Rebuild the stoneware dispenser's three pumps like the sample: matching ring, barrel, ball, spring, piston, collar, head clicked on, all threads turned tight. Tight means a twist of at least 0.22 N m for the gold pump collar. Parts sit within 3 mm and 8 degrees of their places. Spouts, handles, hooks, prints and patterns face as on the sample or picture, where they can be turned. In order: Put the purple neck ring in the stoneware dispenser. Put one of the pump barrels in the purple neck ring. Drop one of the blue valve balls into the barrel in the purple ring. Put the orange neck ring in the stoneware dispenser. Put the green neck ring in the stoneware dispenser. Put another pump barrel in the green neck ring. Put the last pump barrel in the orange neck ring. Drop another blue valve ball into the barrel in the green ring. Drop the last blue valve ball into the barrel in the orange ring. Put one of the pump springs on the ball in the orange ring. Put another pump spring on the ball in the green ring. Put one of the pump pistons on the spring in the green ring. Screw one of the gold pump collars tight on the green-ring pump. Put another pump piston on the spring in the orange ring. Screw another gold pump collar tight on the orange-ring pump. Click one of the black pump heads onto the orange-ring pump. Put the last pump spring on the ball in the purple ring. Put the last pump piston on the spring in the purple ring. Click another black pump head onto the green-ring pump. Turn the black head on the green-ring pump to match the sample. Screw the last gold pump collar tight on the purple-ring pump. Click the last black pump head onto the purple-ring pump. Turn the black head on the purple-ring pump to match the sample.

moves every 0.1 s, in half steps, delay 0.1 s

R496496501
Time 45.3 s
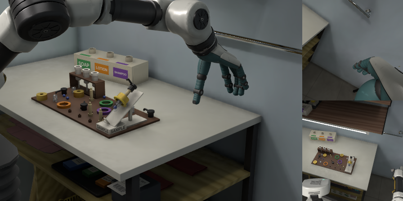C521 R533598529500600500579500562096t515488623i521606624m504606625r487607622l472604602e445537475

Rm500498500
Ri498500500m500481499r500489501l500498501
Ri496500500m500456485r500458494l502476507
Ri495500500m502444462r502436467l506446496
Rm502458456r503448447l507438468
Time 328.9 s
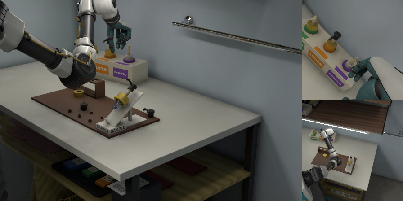C521 R461622727499600504545497589043t515518624i524576625m506576625r490540566l479539559e435619637

R461524417496540501500
R460524413496538501500
R460524413496536501500
R461522417496532501500
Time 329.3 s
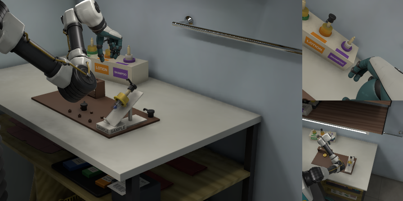C521 R454627711500600502567498575043t515518624i524576625m506576625r490540566l479539559e437624624

R469518431496524501500
R477512452497516500500
R487506472
R492502489498504501500
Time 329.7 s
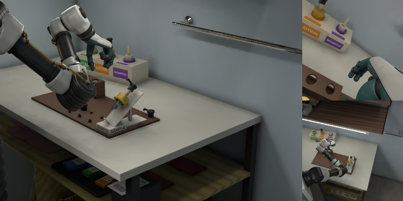C521 R448631697500600501578499562043t515518624i524576625m506576625r490540566l479539559e437627614

R498498497
hold
hold
hold
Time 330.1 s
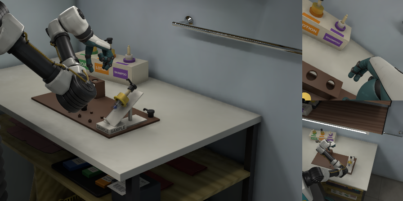C521 R447632695500600500580500561043t515518624i524576625m506576625r490540566l479539559e438627613

hold
hold
R496498501
hold
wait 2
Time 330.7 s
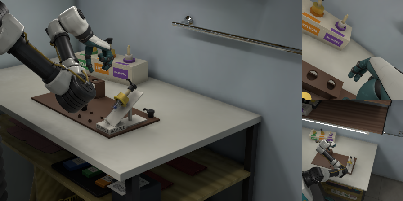C521 R447632696500600500579500561043t515518624i524576625m506576625r490540566l479539559e437627613

hold
R497498500
Re492494493
Re486490491
R497496500e479486488
Re478486484
R497500500e478482484
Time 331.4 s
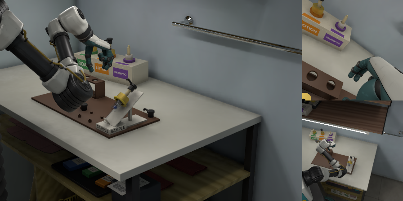C521 R447632696500600500579500561043t515518624i524576625m506576625r490540566l479539559e434626612

Re477478482
Re474474482
Re474470482
Re476470481
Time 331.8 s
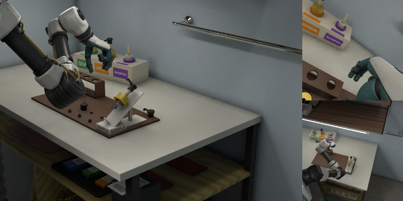C521 R447632696500600500579500561043t515518624i524576625m506576625r490540566l479539559e429623610

Re479470481
Re481468484
R497498500e482470486
Re486472488
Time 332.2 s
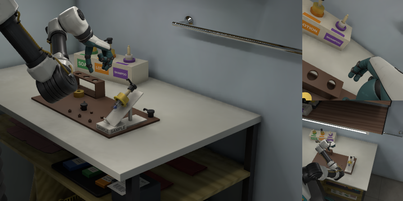C521 R447633696500600500579501561043t515518624i524576625m506576625r490540566l479539559e424617607

R497496500e490478490
Re494482492
hold
hold
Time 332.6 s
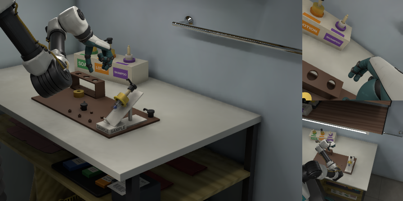C521 R447632696500600500579500561043t515518624i524576625m506576625r490540566l479539559e421612605

hold
hold
hold
hold
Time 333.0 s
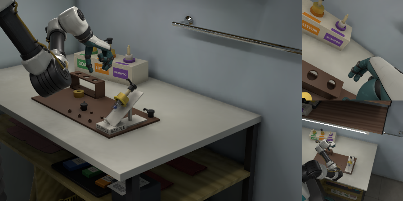C521 R447632696500600500579500561043t515518624i524576625m506576625r490540566l479539559e421612605

R496500491500502500500
R491504482500504500500
R485514463500510500500
R478522447500518500500
R472532429500526500500
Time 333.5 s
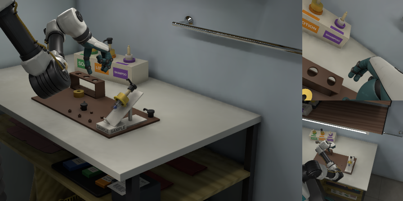C521 R446634692500600500581500558043t515518624i524576625m506576625r490540566l479539559e420613602

R469536418499530498500
R467540415499532498500
R467538418500530500500
R472534431500524500500
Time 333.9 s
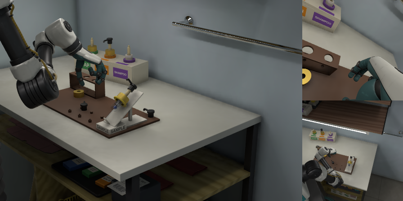C521 R440641677500600500591500542043t515518624i524576625m506576625r490540566l479539559e413616590

R479530448500516500500
R489526471
R494522489
hold
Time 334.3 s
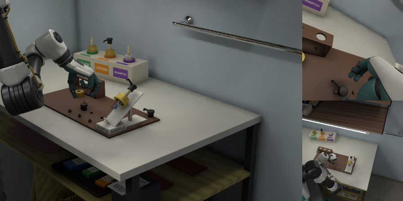C521 R436648666500600501595500530043t515518624i524576625m506576625r490540566l479539559e406617580

hold
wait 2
R498498501
Rt500504500i500495500m500496500
R498504501
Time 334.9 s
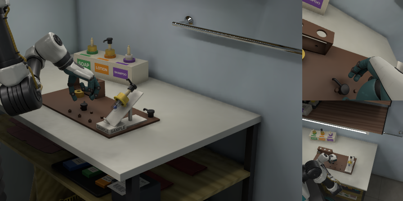C521 R436650666500600500595500530043t515518624i524576625m506576625r490540566l479539559e405617579

R497510502t500504500i500495500m500496500
R497518502499502498500t500504500i500494500m500496500
R498522501i500495500m500496500
R498520501t500503500i500494500m500496500
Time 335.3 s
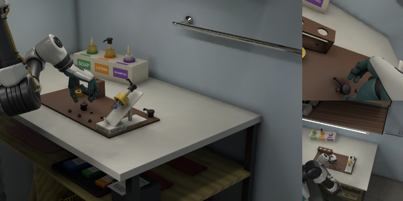C521 R436652666500600500595500530033t515522624i524570626m506571625r490540566l479539559e404618579

R498514501t500503500i500494500m500496500
R498506501t500504500i500494500m500496500
Ri500494500m500496500
Rt500504500i500494500m500496500
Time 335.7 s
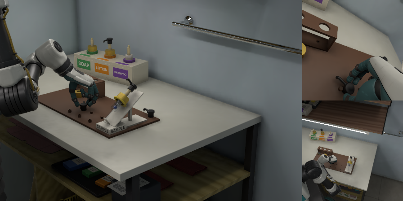C521 R436656666501600500596499529023t515526624i524562626m506566625r490540566l479539559e402618579

Rt500499500i500499499m500496500
Rm500496500
Rm500495500
Rt500502500m500501500
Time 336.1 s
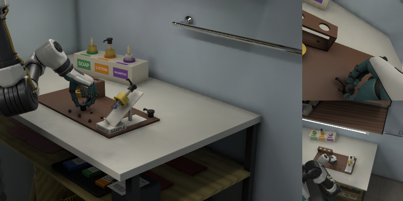C521 R436656666501600500596499529020t515525624i524560625m506562625r490540566l479539559e402618579

R498496501t500510498i499496499m500498499l500500499
R498486501t501516496i499493498m500496497r500500497l501500497
R501472504m500494497
R511454519500494500500t501512497r500500497
